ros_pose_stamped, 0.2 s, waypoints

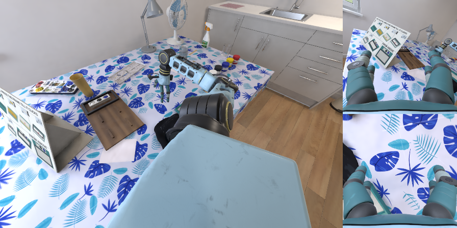R 355 -540 80, 15 17 -97, 71 -71 -1, 112, tips 19 -74 127, 19 74 126, -19 74 126, -19 -74 127. L 441 182 237, 58 -81 -7, -76 -57 32, 112, tips 19 66 131, 19 -66 131, -19 -66 131, -19 66 131. Base. Head -67 52. Camera 81 -69 566, 24 -56 -79, -92 -40 0
right_pose: {position: {x: 0.3545, y: -0.5396, z: 0.0799}, orientation: {x: -0.919, y: -0.379, z: -0.103, w: 0.048}}
right_gripper: {position: 0.1117}
right_thumb: {thumb_x: 0.0186, thumb_y: -0.0742, thumb_z: 0.1267}
right_index: {index_x: 0.0186, index_y: 0.0745, index_z: 0.1264}
right_middle: {middle_x: -0.0186, middle_y: 0.0739, middle_z: 0.1263}
right_ring: {ring_x: -0.0186, ring_y: -0.0742, ring_z: 0.1267}
left_pose: {position: {x: 0.4406, y: 0.1822, z: 0.2366}, orientation: {x: 0.696, y: -0.227, z: 0.547, w: 0.406}}
left_gripper: {position: 0.1117}
left_thumb: {thumb_x: 0.0186, thumb_y: 0.0661, thumb_z: 0.1310}
left_index: {index_x: 0.0186, index_y: -0.0662, index_z: 0.1310}
left_middle: {middle_x: -0.0186, middle_y: -0.0662, middle_z: 0.1310}
left_ring: {ring_x: -0.0186, ring_y: 0.0662, ring_z: 0.1310}
base: {forward: 0.0000, left: 0.0000, turn_left: 0.000}
head: {pan: -1.163, tilt: 0.913}

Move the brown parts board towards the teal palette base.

right_pose: {position: {x: 0.3940, y: -0.5395, z: 0.0820}, orientation: {x: -0.873, y: -0.477, z: -0.089, w: 0.050}}
right_thumb: {thumb_x: 0.0186, thumb_y: -0.0744, thumb_z: 0.1266}
right_middle: {middle_x: -0.0186, middle_y: 0.0746, middle_z: 0.1264}
right_ring: {ring_x: -0.0186, ring_y: -0.0743, ring_z: 0.1267}
left_pose: {position: {x: 0.4406, y: 0.1823, z: 0.2366}, orientation: {x: 0.695, y: -0.227, z: 0.547, w: 0.406}}
base: {forward: 0.0001, left: -0.0001, turn_left: 0.000}
head: {pan: -1.161, tilt: 0.913}
